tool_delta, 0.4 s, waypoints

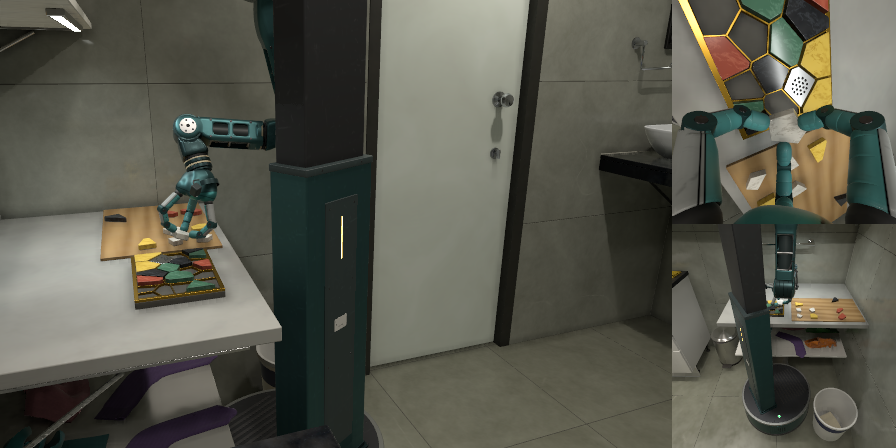R -355 398 1211, -32 93 -19, -90 -24 37, 35, tips 0 -26 136, 22 13 136, -22 13 137. Base. Camera 470, 0 29 96, 100 -1 0

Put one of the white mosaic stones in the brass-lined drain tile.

R547453515518474548486t500503498i493496496m507496496 B500500500
